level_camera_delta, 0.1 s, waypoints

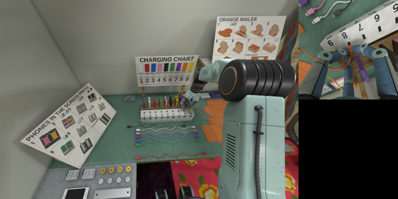R 265 572 496, -11 99 -4, -59 -3 80, 2, tips 0 -4 145, 14 9 144, -6 4 146. Base. Camera 695, 0 71 71, 100 0 0

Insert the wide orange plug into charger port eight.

R500501499502501493505t500516490i483489490m522486483 B500500500
